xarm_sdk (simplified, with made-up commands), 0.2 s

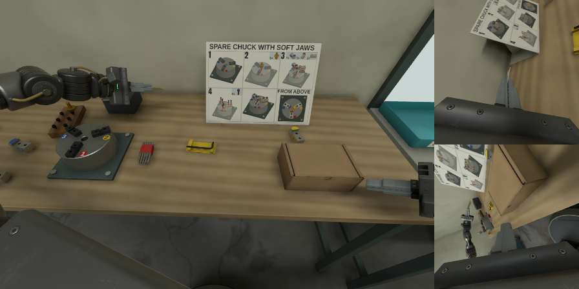R 478 -215 138, 18 83 -53, -11 -52 -85, 0. L 599 480 170, 81 -45 -38, -51 -19 -84, 0. Base. Head 22 47. Camera 124 30 530, 63 25 -73, 37 -93 0
right.set_servo_cartesian([478.3, -215.0, 138.4, -122.1, 0.0, -12.0])
right.set_gripper_position(0)
left.set_servo_cartesian([598.7, 479.8, 170.0, -114.5, -22.4, -109.4])
left.set_gripper_position(3)
base.move(0.0, 0.0, 0.0)
head.move(21.8, 46.9)

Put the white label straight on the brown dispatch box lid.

right.set_servo_cartesian([478.3, -215.5, 137.9, -122.1, 0.0, -12.0])
right.set_gripper_position(2)
left.set_servo_cartesian([597.2, 421.4, 170.4, -113.1, -21.5, -109.9])
left.set_gripper_position(4)
